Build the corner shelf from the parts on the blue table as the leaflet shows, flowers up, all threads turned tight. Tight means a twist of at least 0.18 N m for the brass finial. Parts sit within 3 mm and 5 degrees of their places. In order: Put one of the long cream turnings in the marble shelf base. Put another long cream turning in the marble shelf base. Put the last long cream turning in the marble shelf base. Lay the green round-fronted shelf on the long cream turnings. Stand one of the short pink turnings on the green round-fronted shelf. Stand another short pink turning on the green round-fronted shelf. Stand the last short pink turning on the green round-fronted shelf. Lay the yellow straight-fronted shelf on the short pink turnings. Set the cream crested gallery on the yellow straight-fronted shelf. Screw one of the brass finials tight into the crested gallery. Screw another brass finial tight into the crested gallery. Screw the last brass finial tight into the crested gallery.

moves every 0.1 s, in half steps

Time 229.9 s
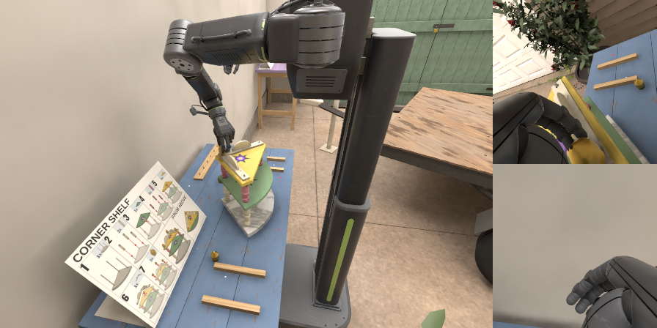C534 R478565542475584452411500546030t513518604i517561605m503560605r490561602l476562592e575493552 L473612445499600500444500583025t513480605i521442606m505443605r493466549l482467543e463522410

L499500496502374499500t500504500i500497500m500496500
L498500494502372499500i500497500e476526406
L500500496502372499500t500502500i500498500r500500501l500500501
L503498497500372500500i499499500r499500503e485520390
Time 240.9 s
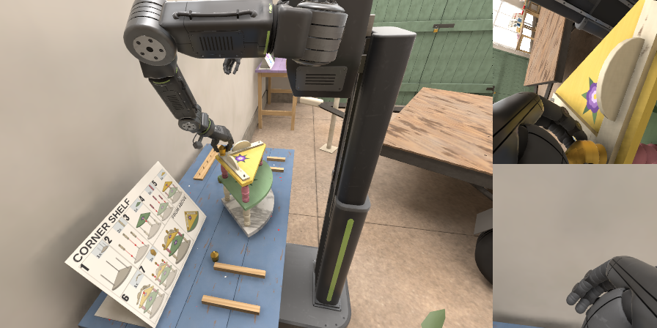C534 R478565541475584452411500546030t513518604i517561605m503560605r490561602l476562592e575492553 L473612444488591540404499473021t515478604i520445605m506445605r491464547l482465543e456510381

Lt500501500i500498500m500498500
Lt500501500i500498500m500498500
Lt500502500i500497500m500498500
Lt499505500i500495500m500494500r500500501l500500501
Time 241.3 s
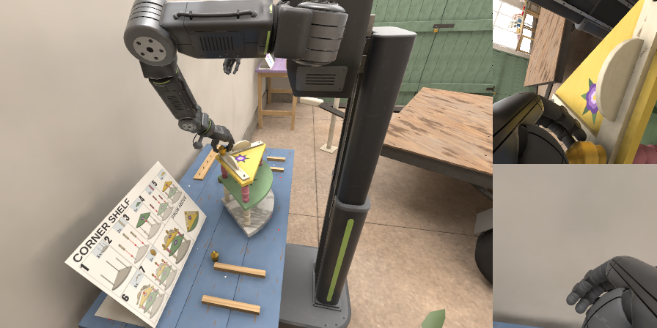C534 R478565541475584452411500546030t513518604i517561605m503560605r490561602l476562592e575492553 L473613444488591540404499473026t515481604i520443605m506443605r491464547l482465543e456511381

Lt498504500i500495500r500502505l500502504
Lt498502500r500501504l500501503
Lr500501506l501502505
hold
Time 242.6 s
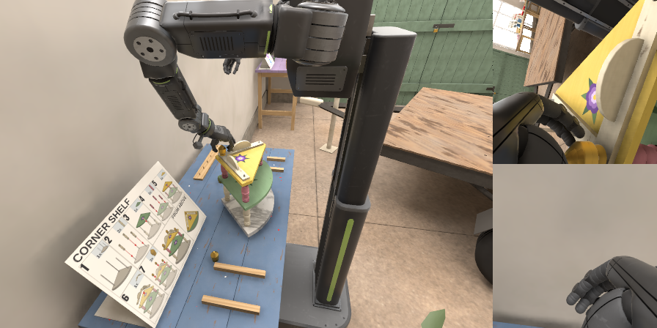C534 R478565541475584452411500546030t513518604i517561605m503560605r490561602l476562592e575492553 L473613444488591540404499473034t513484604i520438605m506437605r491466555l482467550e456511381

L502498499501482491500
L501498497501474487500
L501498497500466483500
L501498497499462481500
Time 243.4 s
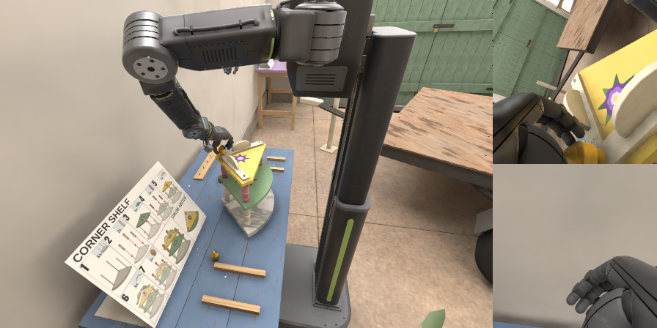C534 R478565541475584452411500546030t513518604i517561605m503560605r490561602l476562592e575492553 L473612444491593536423516438034t513484604i520438605m506437605r491466555l482467550e457517370

L501498497501458478500
L501500497501458478500
L501500497501458478500
L499498498501456480500
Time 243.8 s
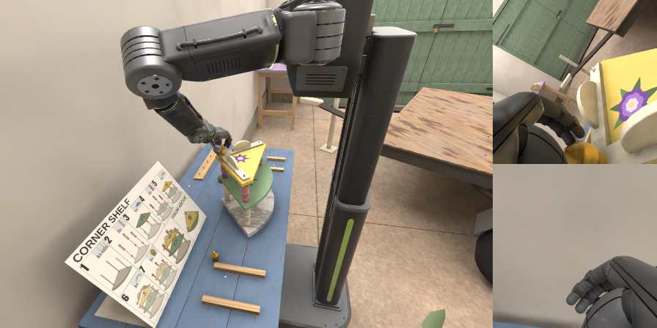C534 R478565541475584452411500546030t513518604i517561605m503560605r490561602l476562592e575492553 L473612444494594534441524423034t513484604i520438605m506437605r491466555l482467550e458523362

L499498498501456480500
L501500497499456479500
L501500497499456479500
L501500497501456478500
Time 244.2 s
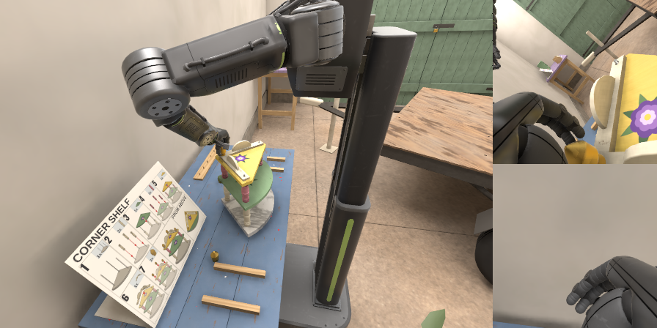C534 R478565541475584452411500546030t513518604i517561605m503560605r490561602l476562592e575492553 L473612444497595532466529411034t513484604i520438605m506437605r491466555l482467550e462530354

L499498496501456478500
L500498496501458480500
L500500496501456480500
L501500497501456480500
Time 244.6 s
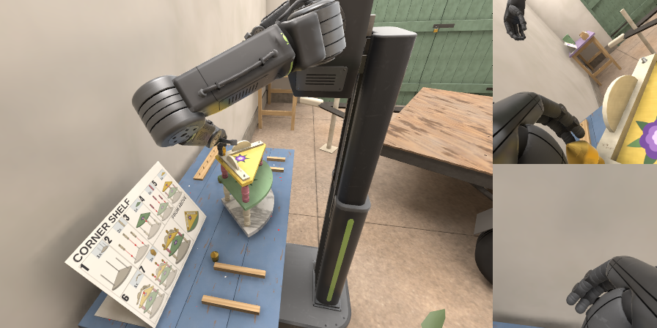C534 R478565541475584452411500546030t513518604i517561605m503560605r490561602l476562592e575492553 L473612444501595531497531405034t513484604i520438605m506437605r491466555l482467550e468539345

L499500496501456478500
L499500498501456478500
L499500496501456480500
L501500497499456481500e546552481
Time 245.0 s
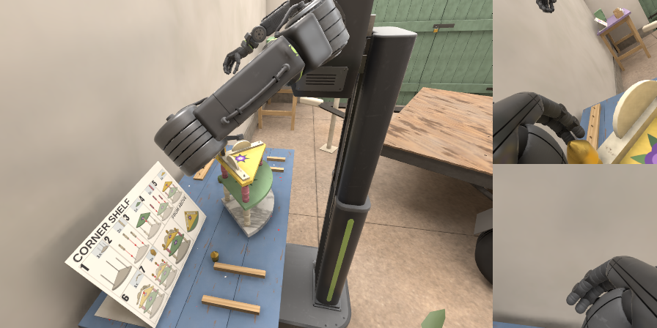C534 R478565541475584452411500546030t513518604i517561605m503560605r490561602l476562592e575492553 L473612444505595532525529408034t513484604i520438605m506437605r491466555l482467550e477550340

L501498497499456481500
L501498497501456480500
L501500497501456480500
L501500497501456478500
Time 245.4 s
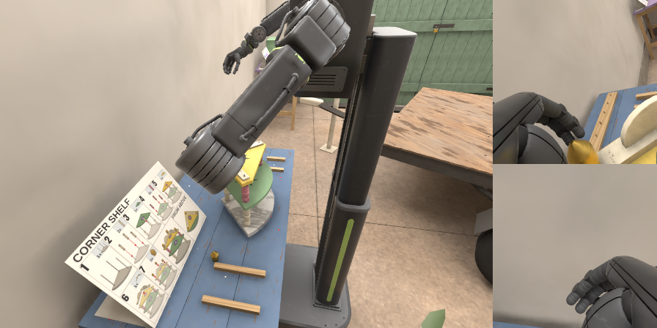C534 R478565541475584452411500546030t513518604i517561605m503560605r490561602l476562592e575492553 L473612444508594533548525416034t513484604i520438605m506437605r491466555l482467550e484558338

L501500497501456478500
L499500498499456479500
L501500497499456481500
L501498497499456481500
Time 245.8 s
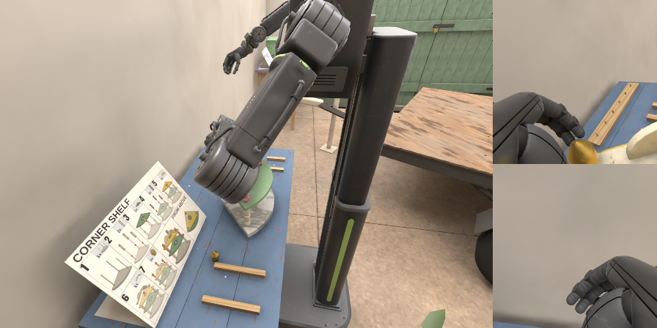C534 R478565541475584452411500546030t513518604i517561605m503560605r490561602l476562592e575492553 L473612444512593535573516434034t513484604i520438605m506437605r491466555l482467550e490564338

L501500497501458480500
L501500497501460480500e516526515
L501500497499462481500
L500500496498466484500
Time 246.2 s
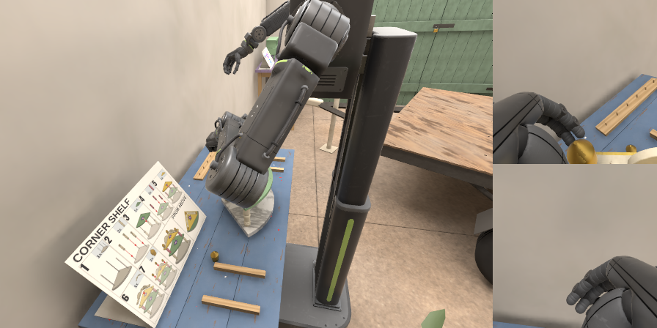C534 R478565541475584452411500546030t513518604i517561605m503560605r490561602l476562592e575493553 L473613444514591538588506454034t513484604i520438605m506437605r491466555l482467550e494569340

L501498497500472487500
L501498497499482492500
hold
hold
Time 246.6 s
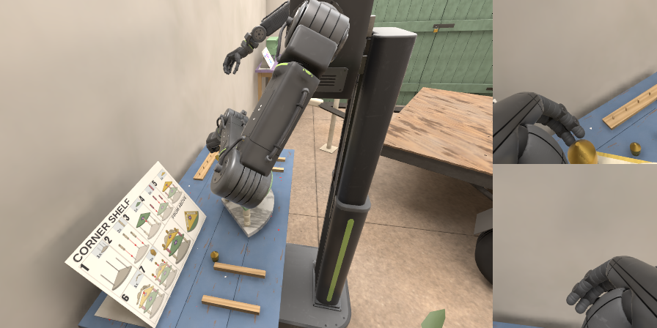C534 R478565541475584452411500546030t513518604i517561605m503560605r490561602l476562592e575493553 L472612444514591540594500465034t513484604i520438605m506437605r491466555l482467550e495571342

Lt500497500i500503500m500503500
Lt500495500i500505500m500505500
Lm500505500
Lt499496500i500505500m500505500
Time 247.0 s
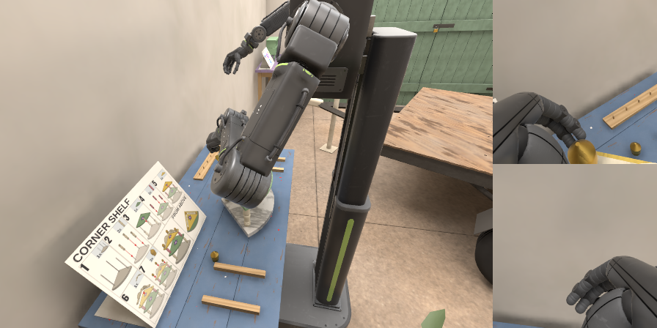C534 R478565541475584452411500546030t513518604i517561605m503560605r490561602l476562592e575493553 L473612444514591539594500466026t513480604i520442605m506441605r491466555l482467550e495571342

Lt499496500i500505500m500505500
Lt500501500i500505500m500503500
Lt500495499i499503499m500503499
Lt502482495i498507497m499508496r500500498l500500498
Lt503471490i498512496m499513494l501500498
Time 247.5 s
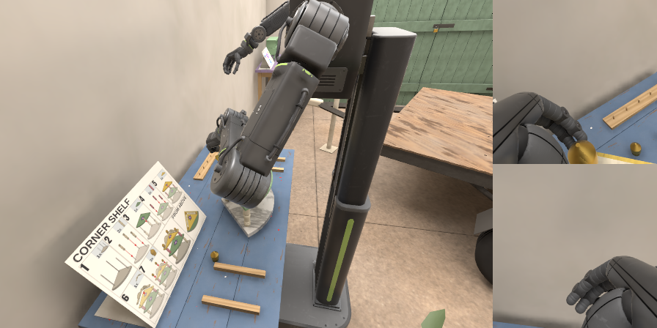C534 R478566541475584452411500546030t513518604i517561605m503560605r490561602l476562592e575493553 L472612444514591539594500465022t513479604i520445605m506444605r491466555l482467550e495571342

Lt503470487i498514495m499514493r500500498
Lt503470488i498515495m499515494r500500498l501499498
Li498516495r500500498
Lr500500498l500500498
Lr500500498l500500498
hold
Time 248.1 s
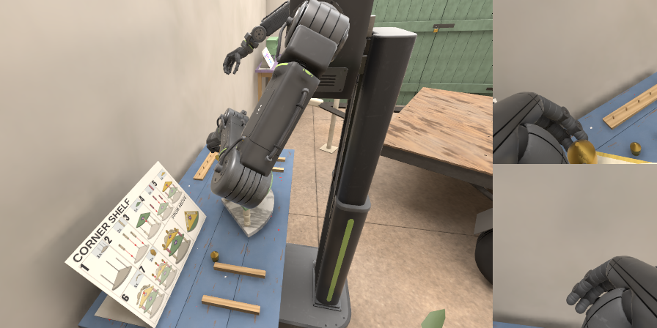C534 R478565541475584452411500546030t513518604i517561605m503560605r490561602l476562592e575493553 L473612444514591539594500465019t513477604i521445605m504445605r492466550l482467545e495571342

Lt502470487m501514494r500500498l500500498
hold
L501500497500508500500r500499498l500499498
L500500500500524500500
L500500500500536500500
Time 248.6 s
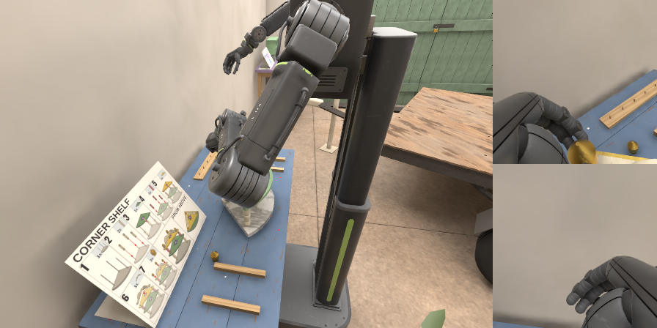C534 R478565541475584452411500546030t513518604i517561605m503560605r490561602l476562592e575493553 L472613444517591538591500459020t514478604i521445605m505445605r492465548l482466543e494570342

L500500500500544500500
L500498500500546500500r500499499l500499500
L500498500502548499500
L500498500502548499500
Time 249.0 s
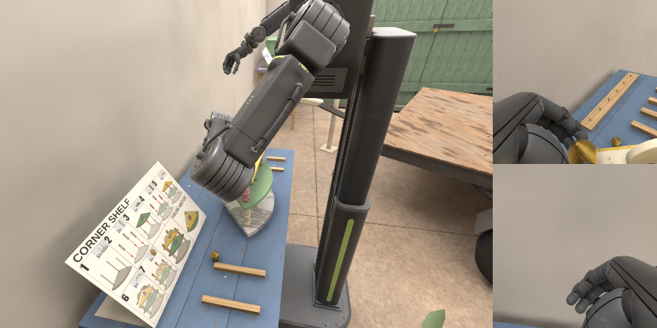C534 R478565541475584452411500546030t513518604i517561605m503560605r490561602l476562592e575493553 L472613444527591532577500436020t515478604i521445605m505445605r492464547l482465543e488564340

L501498502500548500500e446446505
L501498502500548500500
L501498502500548500500t498470487
L503498501500546500500
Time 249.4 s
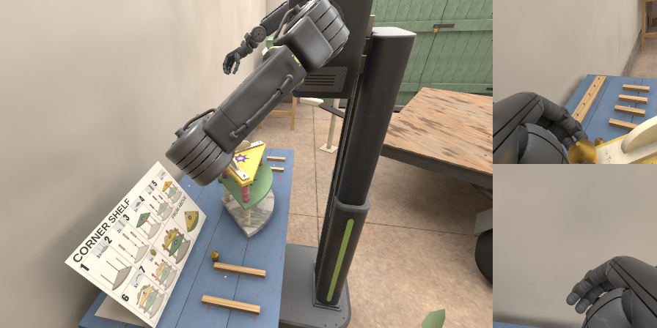C534 R478565541475585452411500546030t513518604i517561605m503560605r490561602l476562592e575492553 L472613444535591524556500417020t516478605i521445605m505446605r492464547l482465543e479555342

L503498501500546500500
L503498501500548500500
L503498501500548500500
L503498501500540500500t496470487m500513495e467470531
